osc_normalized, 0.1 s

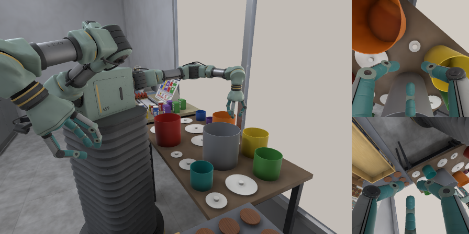R 428 -310 365, 17 47 -87, -14 88 45, 28, tips 0 -22 146, 19 11 147, -19 11 147. L 493 552 199, 1 0 -100, 81 59 0, 47, tips 0 32 147, 27 -16 147, -27 -16 147. Base. Camera 858 -514 589, -57 75 -34, 81 59 -3

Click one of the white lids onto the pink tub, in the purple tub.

[0.002, -0.001, -0.001, 0.000, 0.000, 0.000, 0.60, 0.000, 0.000, 0.000, 0.000, 0.000, 0.000, 0.000, 0.000, 0.000, 0.011, 0.007, -0.034, 0.000, 0.000, 0.000, 0.35, 0.000, -0.019, 0.000, -0.011, 0.005, 0.000, 0.013, 0.007, 0.000, 0.000, 0.000, 0.000]
